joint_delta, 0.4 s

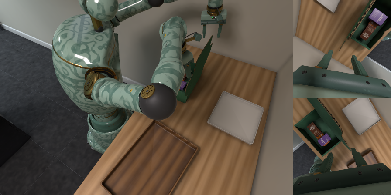R joints 144 45 -103 123 -106 103 17, 446 -173 261, 30 -1 -95, 41 -90 14, 58. L joints 123 3 -98 42 -112 114 -109, 658 61 259, 15 -4 -99, -92 36 -15, 60. Torso joints 236. Base. Camera 237 -678 794, 5 59 -81, 99 -13 -4

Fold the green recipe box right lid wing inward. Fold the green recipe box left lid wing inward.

R495537480490501487366500 L496490496484499499494500 B500500500
